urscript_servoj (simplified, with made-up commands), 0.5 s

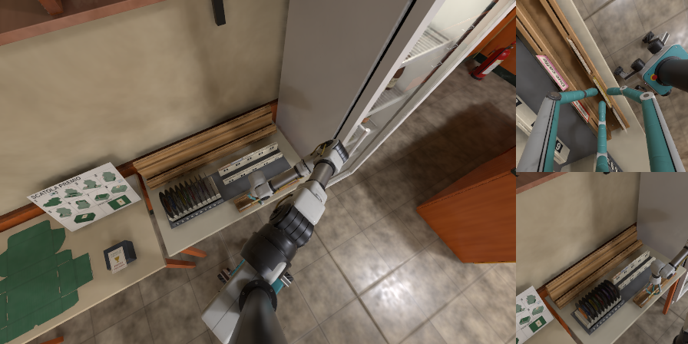R joints 20 77 -75 128 40 -60 -37, 279 -353 53, 0 0 -100, -17 98 0, 22, tips 0 -17 200, 15 9 200, -15 9 199. Torso joints 529. Base. Head -49 64. Camera 13 -58 1268, 29 -32 -90, -75 -66 0
servoj([0.3425, 1.3445, -1.3176, 2.2279, 0.6956, -1.0415, -0.6437])
rq_move(223)
set_thumb([0.000, -0.017, 0.200])
set_index([0.015, 0.009, 0.200])
set_middle([-0.015, 0.009, 0.199])
set_torso([0.529])
set_base([0.000, 0.000, 0.0000])
set_head([-0.8500, 1.1208])

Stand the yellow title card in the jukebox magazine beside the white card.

servoj([0.3281, 1.3158, -1.3257, 2.1876, 0.6735, -1.0228, -0.6432])
rq_move(250)
set_thumb([0.000, -0.006, 0.200])
set_index([0.005, 0.003, 0.200])
set_middle([-0.010, 0.005, 0.199])
set_head([-0.8478, 1.1205])
